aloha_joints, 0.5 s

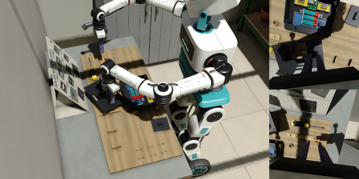R joints 96 41 -96 71 -85 89 26, 567 -294 985, 1 0 -100, 8 -100 0, 37. L joints 89 15 -89 64 -92 91 -106, 567 93 956, 0 1 -100, -43 91 1, 15. Torso joints 393. Base. Camera 665 1165 2312, -13 -63 -76, -98 20 0
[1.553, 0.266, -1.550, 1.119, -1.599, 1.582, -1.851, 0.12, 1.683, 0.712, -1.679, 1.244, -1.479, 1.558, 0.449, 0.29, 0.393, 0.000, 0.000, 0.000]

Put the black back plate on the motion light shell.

[1.546, 0.276, -1.540, 1.292, -1.597, 1.587, -1.050, 0.00, 1.683, 0.712, -1.679, 1.245, -1.479, 1.558, 0.450, 0.29, 0.393, 0.000, 0.000, 0.000]
